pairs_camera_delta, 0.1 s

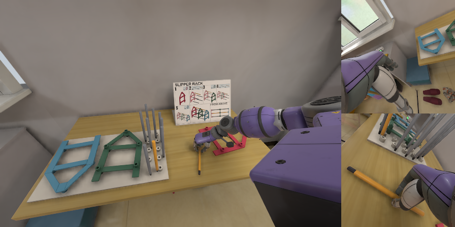R 161 204 674, 0 79 62, -98 -12 15, 5, tips 15 33 125, 15 63 126, 7 43 74, -10 40 66. L -505 271 17, 0 79 62, 56 51 -65, 96, tips 15 12 123, 21 -106 124, 4 -106 125, -13 -107 122. Base. Head -34 38. Camera 590, 0 -79 -61

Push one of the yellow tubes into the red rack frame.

R: position x=+1 y=+2 z=+1 rotation rx=-0.1 ry=+0.1 rz=-0.1 grip=-5 thumb thumb_x=+0 thumb_y=+5 thumb_z=+0 index index_x=+1 index_y=-7 index_z=+0 middle middle_x=+0 middle_y=+0 middle_z=+0 ring ring_x=+0 ring_y=+0 ring_z=+0 | L: position x=+0 y=+0 z=+0 | base forward=+0 left=+0 turn_left=+0.0
